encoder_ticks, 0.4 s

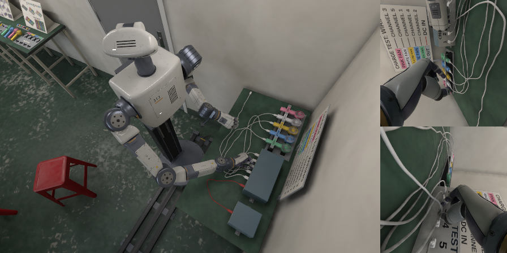R joints 41 6 -87 61 -55 -6 42, 556 159 51, 78 24 -57, -21 97 13, 6, tips 15 32 124, 16 62 126, 7 45 63, -10 43 56, -22 42 51. L joints -34 15 -18 131 -50 -64 3, 330 290 145, 17 75 -64, -97 23 0, 16, tips 16 -25 124, 15 -68 125, 7 -44 74, -10 -40 66, -22 -40 59. Torso joints 859. Base. Camera 647 -280 1214, -41 30 -86, 73 68 -11
2516,2115,1053,2744,1425,1978,2530,6,15,32,124,16,62,126,7,45,63,-10,43,56,-22,42,51,1666,2219,1839,3543,1478,1316,2080,16,16,-25,124,15,-68,125,7,-44,74,-10,-40,66,-22,-40,59,859,0,0,2048

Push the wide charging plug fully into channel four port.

2580,2141,957,2817,1525,1908,2525,10,15,29,124,16,64,125,7,45,65,-11,43,57,-22,42,51,1666,2218,1839,3543,1478,1316,2080,15,15,-25,124,15,-68,125,6,-43,74,-10,-41,65,-21,-40,59,859,0,0,2048
